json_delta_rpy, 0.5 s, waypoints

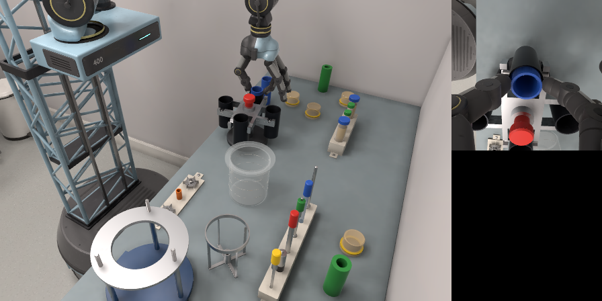R 548 241 161, 1 0 -100, 98 19 1, 37, tips 0 -31 176, 30 95 176, 0 29 178, -30 95 176. Base. Camera 977 -676 746, -39 65 -65, 86 51 0

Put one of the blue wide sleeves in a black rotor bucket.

{"arm": {"position": {"x": -4.3, "y": 18.1, "z": 31.1}, "rotation": {"roll": 0.0, "pitch": 0.1, "yaw": 1.0}, "grip": 0.35, "thumb": {"thumb_x": 0.0, "thumb_y": -7.1, "thumb_z": 0.0}, "index": {"index_x": 0.0, "index_y": 19.0, "index_z": -11.0}, "middle": {"middle_x": 0.0, "middle_y": 8.4, "middle_z": 0.0}, "ring": {"ring_x": 0.0, "ring_y": 17.0, "ring_z": -9.0}}}
